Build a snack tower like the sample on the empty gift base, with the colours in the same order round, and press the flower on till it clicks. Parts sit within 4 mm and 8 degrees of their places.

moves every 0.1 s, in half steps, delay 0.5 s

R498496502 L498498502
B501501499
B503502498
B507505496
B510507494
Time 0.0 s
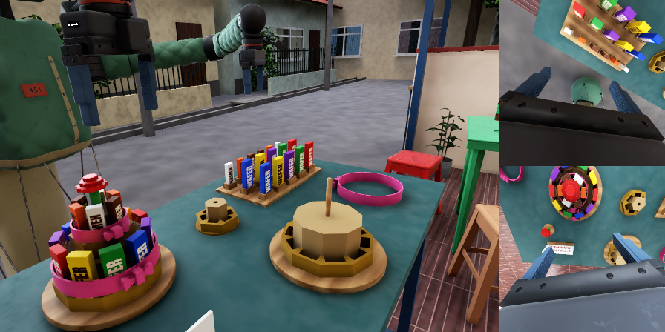C520 R453520361500600500536500593110e331482329 L503530511500600500464500407110e458490629

B513509492
B517512491
B520514489
B522516487
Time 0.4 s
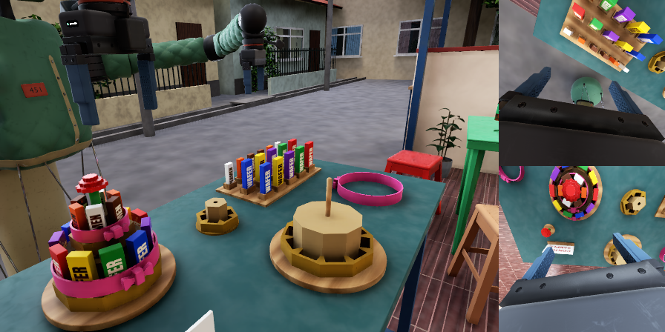C520 R454520361500600500536500593110e332482330 L504530510500600500464500407110e460490628

B524517486
R496496502 B527519484
B529520483
B531521482
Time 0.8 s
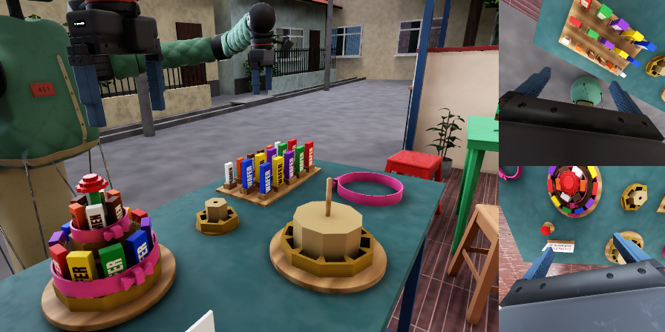C520 R458520359500600500539500592110e335482331 L513530507500600500461500408110e472490626

B531521482
B532523482
B532523481
B533523481
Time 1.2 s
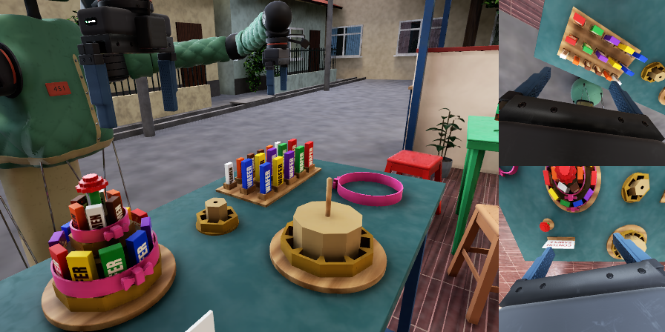C520 R463520355500600500543500590110e339482333 L525530500500600500457500410110e490490621

B532522481
B531522482
B530521483
B529520483
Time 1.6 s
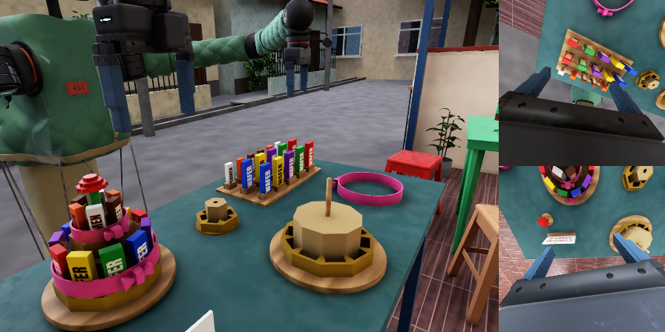C520 R470520350500600500548500588110e345482334 L540530492500600500452500412110e511490614

B526518484
B524517486
B522515488
B519513489
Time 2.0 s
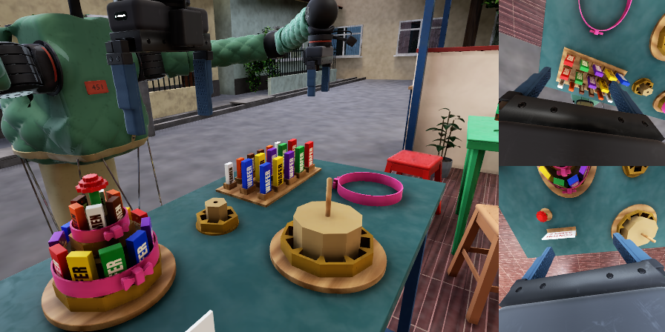C520 R477520344500600500553500585110e351482336 L554530482500600500447500415110e531490606

B516511491
B512509493
B509507494
B506504496
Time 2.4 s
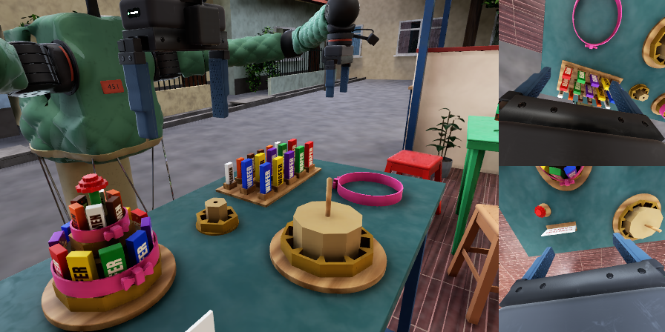C520 R481520340500600500556500583110e355482337 L564530474500600500444500417110e547490599

hold
hold
hold
hold
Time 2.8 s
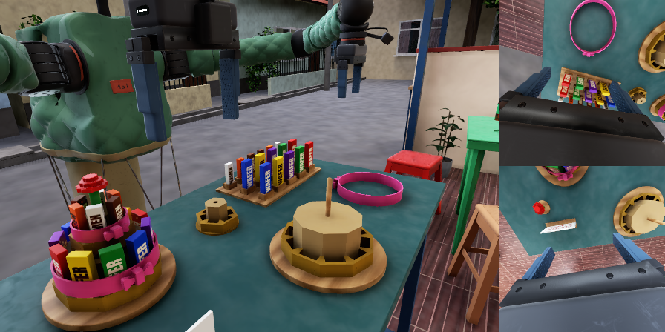C520 R484520337500600500558500581110e357482337 L570530470500600500442500419110e556490595

hold
hold
R502502516500504500460 L504498516500500500464
R506506532500510500460 L510500533500498500500
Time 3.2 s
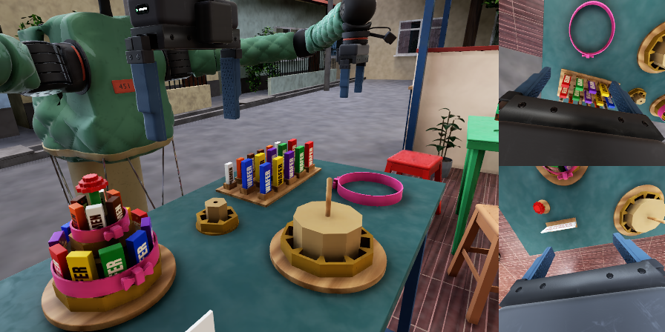C520 R484520337500600500559500581110e357482337 L570530469500600500441500419110e557490595

R512510551500516500460 L518500550
R518516566500524500460 L528502565500496500500
R521524582500528500464 L533504581500496500500
R525528594500532500500e553502504 L539506594500496500500
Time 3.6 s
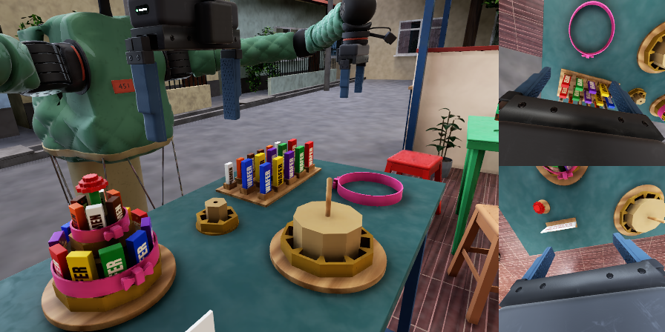C520 R484521338500600500560500580110e358482337 L571530470500600500441500419110e556490595

R527530600500534500500e555498506 L541506598500496500500
R528530602500536500500e559500507 L542506600500494500500e477506567
R526532602500536500500e563506507 L540506600500494500500
R526532602500536500500e565506509 L540502600500494500500
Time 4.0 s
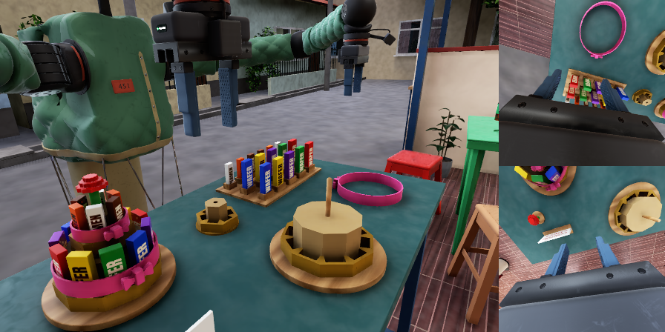C520 R488525351500600500572500570035e362483337 L576531483500600500443500418074e554492607

R525532600502536498500e570506512 L539504596500496500500
R525530600502536500500e572504514 L536504590500496500500
R525530598500536500500 L531502581500496498500
R525530598500534500500 L528502569502496498500
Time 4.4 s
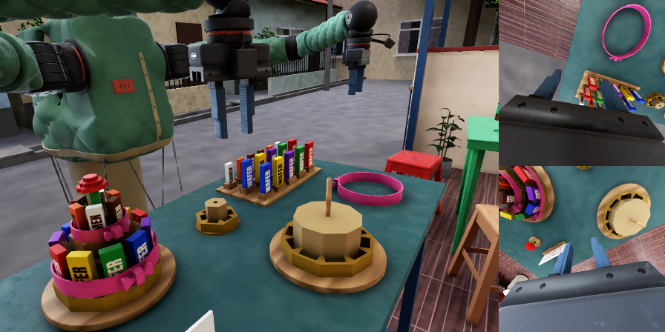C520 R494532372499600500587501549035e372482338 L586533504500600500447500415074e548494624

R525532600502534498500 L522502556502496500500
R525532598502536498500e577506523 L517500542
R523532598500536500500 L510498531
R523530600500536500500 L504496520
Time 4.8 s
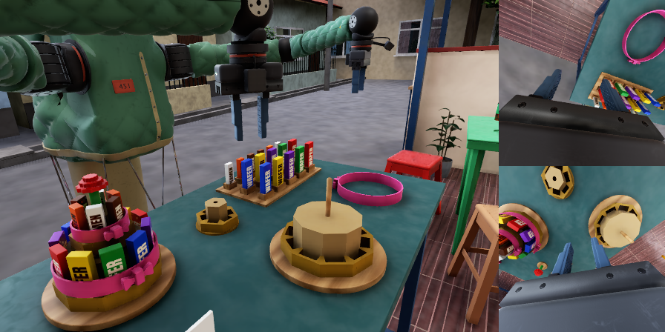C520 R500539394499600499597501524035e385481341 L594534523500600499449499414074e541496638

R525530598500536498500 L501496510
R525530598502536498500e587510540
R525532600502534500500
R525530598500534500500 L496496498
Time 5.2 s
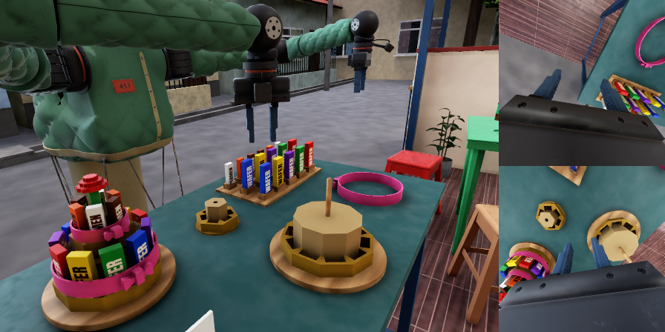C520 R506546415500600500600500498035e401482346 L598535534500600500451500413074e537498643

R523530594500534500500
R520528590500532498500
R517524575500528498500
R513524561502524498500e557512542
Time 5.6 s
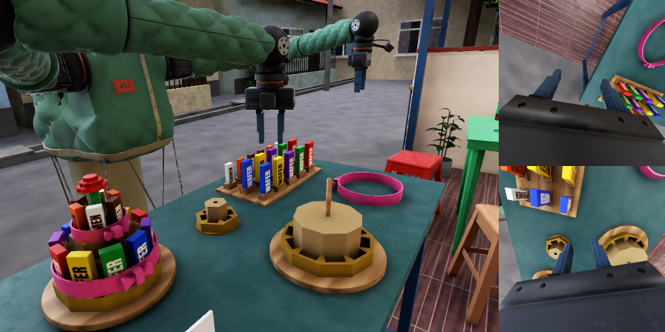C520 R512554436500600500596500472035e418483354 L599535535500600500451500413074e537498644

R509530543502522500500e544518531
R505532526500518500500
R501528512500512498500
R498518502500506498500
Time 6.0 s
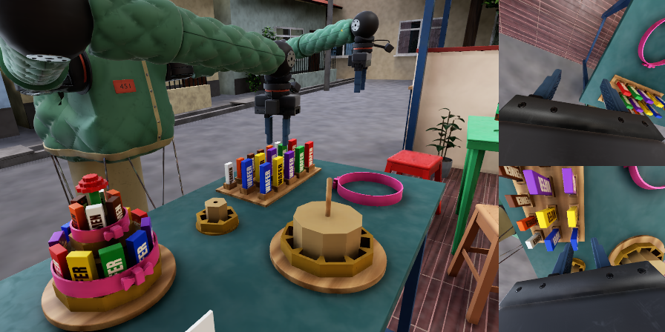C520 R518560455500600499587500450035e433485363 L599536535500600500451500413074e537498644

R496508498
hold
hold
R498498500
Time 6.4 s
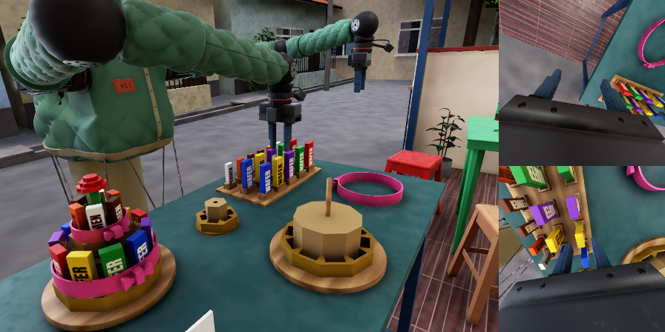C520 R520567462500600499579500439035e439488367 L599535535500600500451500413074e537497644

R498498500
L496494498
R496494498 L494492499
hold
R496496500
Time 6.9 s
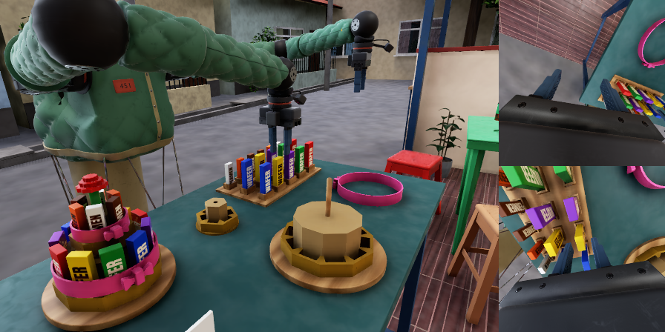C520 R520568462500600499579500438035e439488367 L599535535500600500451500413074e537497644

hold
L498496498500498500500
R494502499
R488510497502500500500
R485520496 L496496500
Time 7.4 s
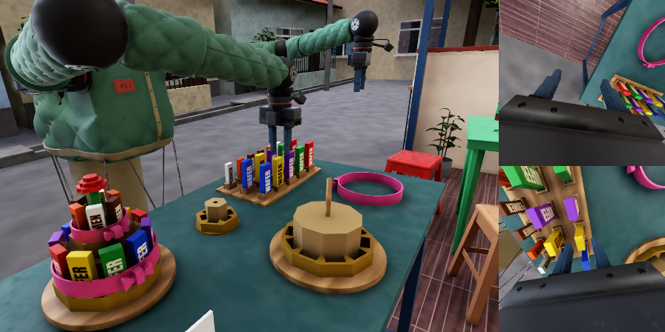C520 R519568461500600499579500438035e439488367 L599535535500600500451500413074e537497644

R489530495
R496530498
R498520500
R498512500
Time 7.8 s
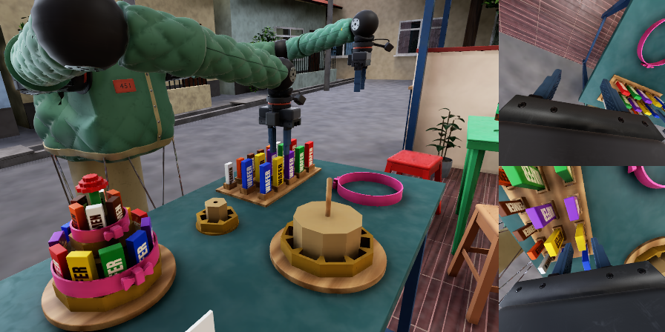C520 R518569462500600500579500438035e438489366 L599535535500600500452500413074e537497644

hold
hold
R498496500500498500477
R498498500
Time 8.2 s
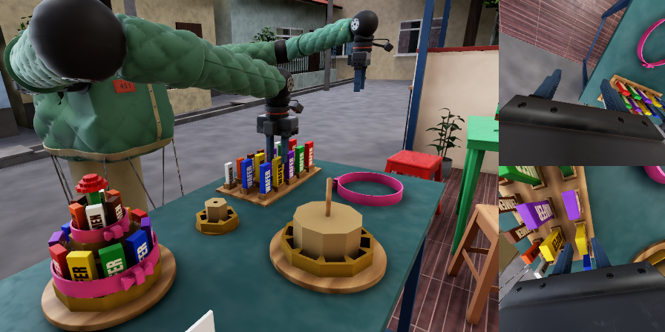C520 R518576461500600500579500438035e438493366 L599535535500600500452500413074e537497644

R498498500500500500500
hold
R496498498500500500494
hold
